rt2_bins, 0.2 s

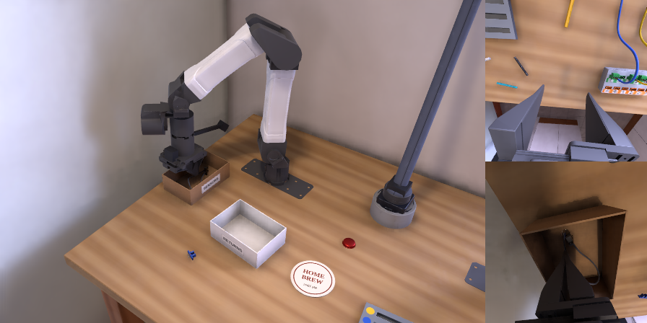R 197 -469 21, 6 0 -100, 1 100 0, 0. L 398 294 110, -2 3 -100, 0 100 3, 75. Camera 823 177 737, -63 -49 -61, -62 78 1

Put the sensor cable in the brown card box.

0 128 128 128 128 128 128 119 128 128 128 128 128 128 0
